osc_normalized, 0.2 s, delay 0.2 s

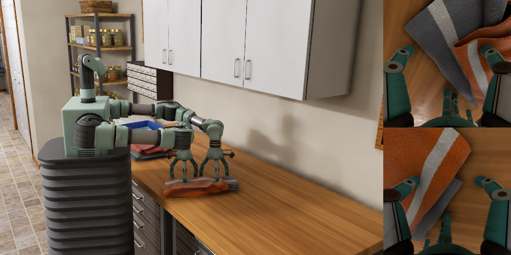R 456 61 29, -1 -16 -99, 8 98 -16, 116, tips 0 -66 147, 57 33 146, -57 33 146. L 611 52 29, -1 -14 -99, -8 -99 14, 138, tips 0 77 146, 66 -38 147, -66 -39 147. Base. Camera 243 -1589 765, 14 95 -28, 99 -15 1

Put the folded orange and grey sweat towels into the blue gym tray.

[-0.002, -0.001, -0.014, 0.000, 0.000, 0.000, -0.65, 0.000, 0.000, 0.000, 0.000, 0.000, 0.000, 0.000, 0.000, 0.000, -0.004, -0.003, -0.015, 0.000, 0.000, 0.000, -0.93, 0.000, 0.000, 0.000, 0.000, 0.000, 0.000, 0.000, 0.000, 0.000, 0.000, 0.000, 0.000]
